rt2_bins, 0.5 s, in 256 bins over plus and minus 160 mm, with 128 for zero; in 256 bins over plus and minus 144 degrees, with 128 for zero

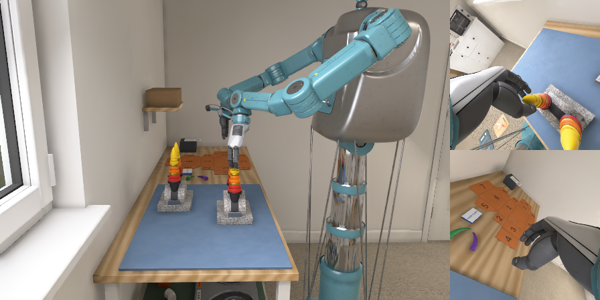R 471 -429 241, 0 0 -100, -10 -99 0, 40, tips 15 19 125, 24 74 126, 6 74 126. L 442 51 236, -6 -27 -96, -20 -94 28, 27, tips 15 -26 125, 24 -67 125, 6 -68 126. Base. Camera 514 1286 573, -3 -97 -23, -100 2 1

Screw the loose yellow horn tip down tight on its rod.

0 128 128 128 128 128 128 148 128 128 128 128 128 128 128 128 128 127 128 128 128 128 151 184 128 128 128 128 128 128 128 128 128 128 128 128
